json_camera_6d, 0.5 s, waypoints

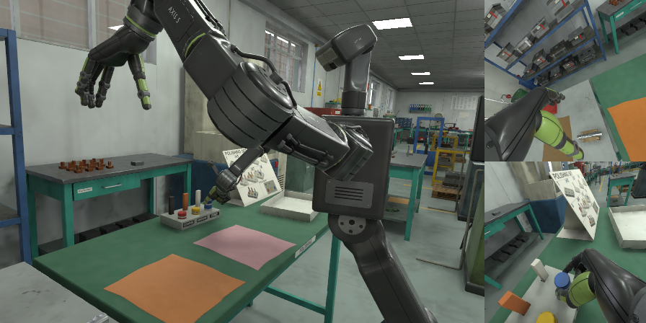R -146 172 1362, -66 62 42, 49 -7 87, 17, tips 15 25 124, 16 69 125, 6 45 63, -10 43 56, -22 42 51. L -239 -115 609, -4 99 16, 95 9 -30, 96, tips 15 12 123, 21 -106 124, 4 -106 125, -13 -107 122, -28 -104 102. Base. Camera 472, 5 -99 -16
{"right": {"position": [-0.146, 0.172, 1.362], "rotation": [-0.570, -0.780, 0.258, 0.486, -0.067, 0.871], "gripper": 0.017, "thumb": [0.015, 0.025, 0.124], "index": [0.016, 0.069, 0.125], "middle": [0.006, 0.045, 0.063], "ring": [-0.010, 0.043, 0.056], "little": [-0.022, 0.042, 0.051]}, "left": {"position": [-0.239, -0.115, 0.609], "rotation": [0.306, -0.142, 0.941, 0.951, 0.090, -0.296], "gripper": 0.096, "thumb": [0.015, 0.012, 0.123], "index": [0.021, -0.106, 0.124], "middle": [0.004, -0.106, 0.125], "ring": [-0.013, -0.107, 0.122], "little": [-0.028, -0.104, 0.102]}, "base": [0.000, 0.000, 0.000]}

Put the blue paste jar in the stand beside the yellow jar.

{"right": {"position": [-0.145, 0.174, 1.363], "rotation": [-0.571, -0.780, 0.257, 0.486, -0.068, 0.872], "gripper": 0.000, "thumb": [0.016, 0.041, 0.120], "index": [0.017, 0.053, 0.121], "middle": [0.006, 0.045, 0.063], "ring": [-0.010, 0.043, 0.056], "little": [-0.022, 0.042, 0.051]}, "left": {"position": [-0.239, -0.115, 0.609], "rotation": [0.306, -0.141, 0.941, 0.951, 0.091, -0.296], "gripper": 0.096, "thumb": [0.015, 0.012, 0.123], "index": [0.021, -0.106, 0.124], "middle": [0.004, -0.106, 0.125], "ring": [-0.013, -0.107, 0.122], "little": [-0.028, -0.104, 0.102]}, "base": [0.000, 0.000, 0.000]}
